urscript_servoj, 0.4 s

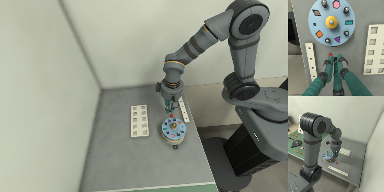R joints 22 -16 14 124 -13 48 30, 492 -92 99, 1 0 -100, 75 66 1, 12. Torso joints 746. Base. Camera 597 338 711, 3 -67 -74, -100 5 -9
servoj([0.3829, -0.2709, 0.2402, 2.1701, -0.2213, 0.8342, 0.5224])
rq_move(232)
set_torso([0.746])
set_base([0.000, 0.000, 0.0000])

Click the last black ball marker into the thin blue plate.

servoj([0.2327, -0.3198, 0.0356, 2.3467, -0.2338, 0.8858, 0.7049])
rq_move(240)
set_base([0.000, 0.000, -0.0001])
